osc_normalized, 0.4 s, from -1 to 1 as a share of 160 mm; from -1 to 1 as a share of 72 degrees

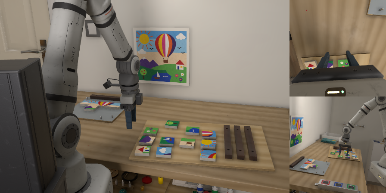R 416 -156 62, 0 0 -100, 99 -12 0, 55. Base. Camera -669 -313 561, 94 9 -34, 8 -100 -4

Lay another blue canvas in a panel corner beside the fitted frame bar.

[-0.522, -0.418, -0.033, 0.002, -0.003, 0.028, 0.00, 0.000, 0.000, 0.000]
